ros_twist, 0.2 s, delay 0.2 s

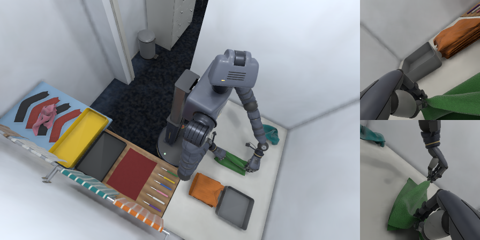R 346 -54 825, 34 3 -94, 94 6 34, 1, tips 13 37 124, 22 53 126, 4 53 128, -13 47 122, -28 49 110. L 547 -54 867, 4 -26 -96, -17 95 -27, 0, tips 16 -39 125, 22 -50 126, 4 -49 126, -13 -47 122, -28 -49 109. Base. Camera 48 -497 2085, -10 38 -92, 85 51 12

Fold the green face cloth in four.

right_twist: {linear: {x: 0.000, y: 0.000, z: 0.000}, angular: {x: 0.00, y: 0.00, z: 0.00}}
right_gripper: {position: 0.000}
right_thumb: {thumb_x: 0.000, thumb_y: 0.000, thumb_z: 0.000}
right_index: {index_x: 0.000, index_y: 0.000, index_z: 0.000}
right_middle: {middle_x: 0.000, middle_y: 0.000, middle_z: 0.000}
right_ring: {ring_x: 0.000, ring_y: 0.000, ring_z: 0.000}
right_little: {little_x: 0.000, little_y: 0.000, little_z: 0.000}
left_twist: {linear: {x: 0.001, y: 0.033, z: -0.032}, angular: {x: -0.02, y: 0.00, z: 0.04}}
left_gripper: {position: 0.000}
left_thumb: {thumb_x: 0.000, thumb_y: 0.000, thumb_z: 0.000}
left_index: {index_x: 0.000, index_y: 0.000, index_z: 0.000}
left_middle: {middle_x: 0.000, middle_y: 0.000, middle_z: 0.000}
left_ring: {ring_x: 0.000, ring_y: 0.000, ring_z: 0.000}
left_little: {little_x: 0.000, little_y: 0.000, little_z: 0.000}
cmd_vel: {linear: {x: 0.000, y: 0.000}, angular: {z: 0.00}}
